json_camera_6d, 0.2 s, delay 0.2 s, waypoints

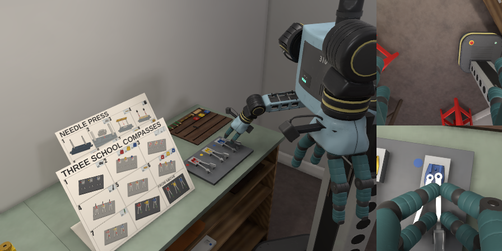R 188 56 1385, -38 62 68, 54 -45 71, 0, tips 18 -6 130, 19 8 131, -19 8 131, -19 -10 131. L 225 94 503, 5 86 51, -17 -49 85, 112, tips 19 66 131, 19 -66 131, -19 -66 131, -19 66 131. Base. Camera 814, -5 -86 -51
{"right": {"position": [0.188, 0.056, 1.385], "rotation": [-0.754, -0.636, 0.164, 0.537, -0.453, 0.712], "gripper": 0.000, "thumb": [0.018, -0.006, 0.130], "index": [0.019, 0.008, 0.131], "middle": [-0.019, 0.008, 0.131], "ring": [-0.019, -0.010, 0.131]}, "left": {"position": [0.225, 0.094, 0.503], "rotation": [-0.985, 0.126, -0.120, -0.167, -0.494, 0.853], "gripper": 0.112, "thumb": [0.019, 0.066, 0.131], "index": [0.019, -0.066, 0.131], "middle": [-0.019, -0.066, 0.131], "ring": [-0.019, 0.066, 0.131]}, "base": [0.000, 0.000, 0.000]}

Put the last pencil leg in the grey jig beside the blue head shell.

{"right": {"position": [0.188, 0.061, 1.388], "rotation": [-0.755, -0.635, 0.165, 0.536, -0.451, 0.714], "gripper": 0.000, "thumb": [0.019, -0.004, 0.130], "index": [0.019, 0.003, 0.129], "middle": [-0.019, 0.003, 0.129], "ring": [-0.019, -0.005, 0.129]}, "left": {"position": [0.225, 0.094, 0.504], "rotation": [-0.985, 0.126, -0.121, -0.168, -0.494, 0.853], "gripper": 0.112, "thumb": [0.019, 0.066, 0.131], "index": [0.019, -0.066, 0.131], "middle": [-0.019, -0.066, 0.131], "ring": [-0.019, 0.066, 0.131]}, "base": [0.000, 0.000, 0.001]}
